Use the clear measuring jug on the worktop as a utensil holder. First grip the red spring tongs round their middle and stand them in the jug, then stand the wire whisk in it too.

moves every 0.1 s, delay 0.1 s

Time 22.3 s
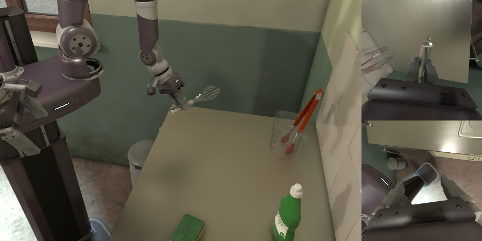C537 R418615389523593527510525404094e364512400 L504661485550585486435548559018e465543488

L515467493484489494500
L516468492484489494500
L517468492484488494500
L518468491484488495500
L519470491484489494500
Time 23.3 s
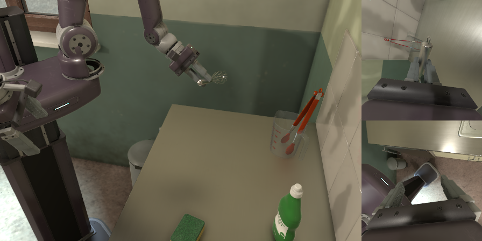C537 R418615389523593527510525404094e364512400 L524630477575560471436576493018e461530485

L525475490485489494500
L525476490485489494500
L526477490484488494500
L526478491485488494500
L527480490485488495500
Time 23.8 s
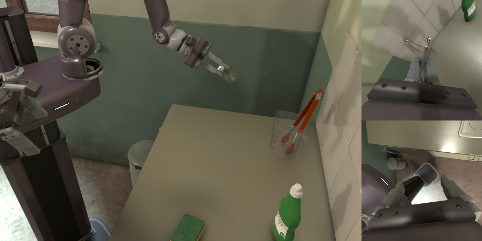C537 R418615389523593527510525404094e364512400 L539619472586544474449575459018e463529480

L527481490485489495500
L528483490485489494500
L528485491485488494500
L528486490485488494500
L529487490485488495500
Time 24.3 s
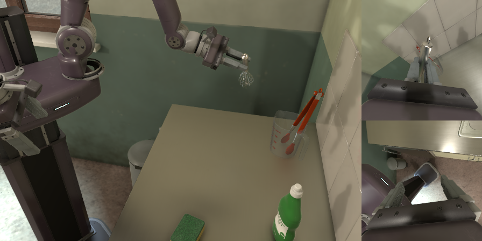C537 R418615389523593527510525404094e364512400 L555611468594529483467564430018e469532474

L529489490485489495500
L530490490484488494500
L529493490485488494500
L529495490485488495500
L529496490485488495500
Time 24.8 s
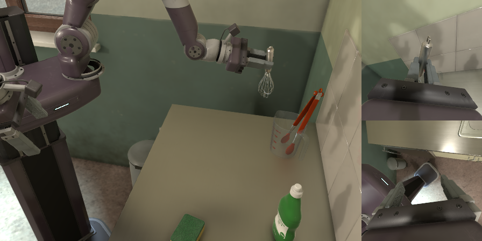C537 R418615389523593527510525404094e364512400 L571607463598517497490543410018e477538466

L528498490485488495500
L527500491485489495500
L525500492487490495500
L515500495492493497500
L504499498497497499500
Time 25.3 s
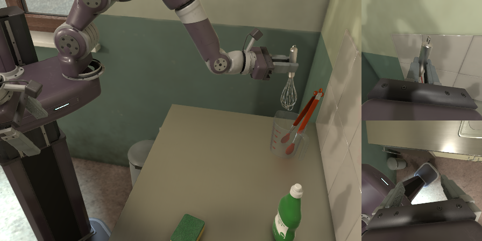C537 R418615389523593527510525404094e364512400 L586607458599510512510521403018e485547458

hold
hold
hold
hold
L499513500
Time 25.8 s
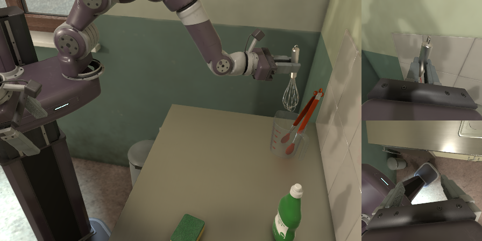C537 R418615389523593527510525404094e364512400 L586607459599510512510520403018e485547458

L498527500
L497538500
L498542499
L497545500
L497545500
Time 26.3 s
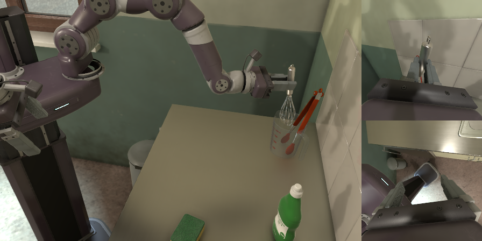C537 R418615389523593527510525404094e364512400 L586627458599510512510520403018e492562457

L497542500
L498538500
L498530500
L498523500
L498516500
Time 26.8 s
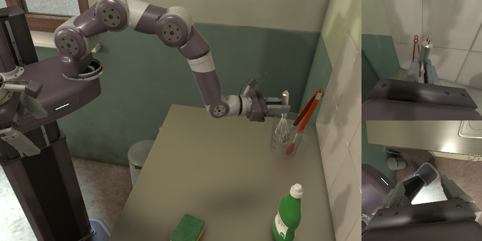C537 R418615389523593527510525404094e364512400 L585646458599510512510520403018e496579456

L498510500
L498505500
hold
hold
hold
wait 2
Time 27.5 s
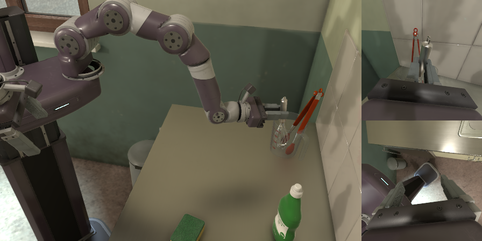C537 R418615389523593527510525404094e364512400 L585649458599510512510520403018e496582456

L498497501
hold
hold
hold
L498499500500500499526
hold
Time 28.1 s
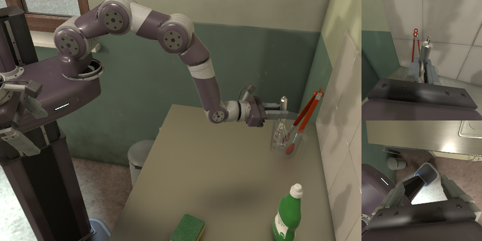C537 R418615389523593527510525404094e364512400 L585649458599510512510520403035e496581456

L498499500500500500500
L499498500
L492497500
L481495498
L468491496
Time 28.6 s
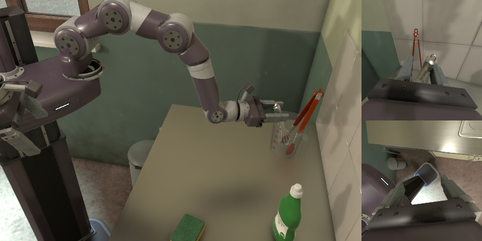C537 R418615389523593527510525404094e364512400 L582648458599510512510520403044e496580455

L459485495500500500500
L454481494500500502500
L453478493500500505500
L457480492499501506500
L462484491499501506500
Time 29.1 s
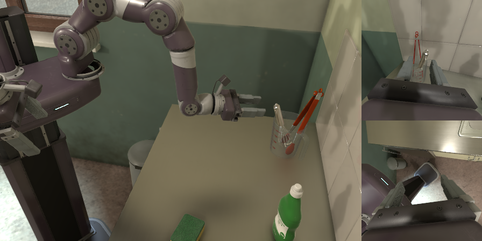C537 R418615389523593527510525404094e364512400 L560639454598516511508520402044e487563451

L473490492500500504500
L487495496500500502500
hold
hold
hold
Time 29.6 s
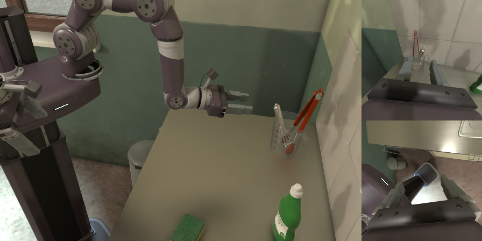C537 R418615389523593527510525404094e364512400 L553637452597520510506520402044e483558449

hold
hold
hold
hold
hold
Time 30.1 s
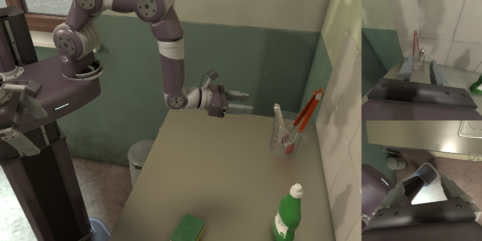C537 R418615389523593527510525404094e364512400 L553637452597520511506520402044e483558449

hold
hold
hold
hold
hold
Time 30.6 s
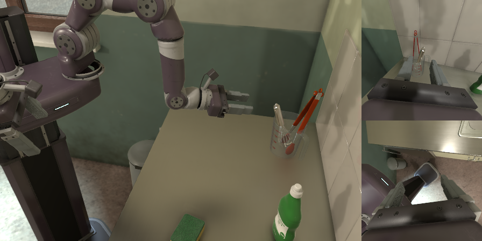C537 R418615389523593527510525404094e364512400 L553637452597520511506520402044e483558449

done
